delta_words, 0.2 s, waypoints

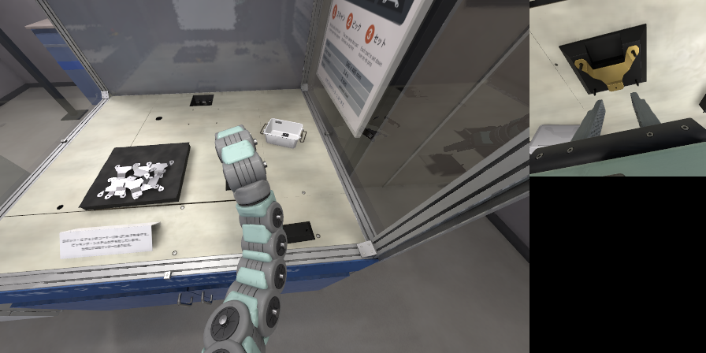R -102 534 501, -6 86 51, -99 0 -12, 48. Base. Camera 566, 0 79 62, 100 0 0

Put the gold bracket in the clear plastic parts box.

R down 10 away 3 B500500500
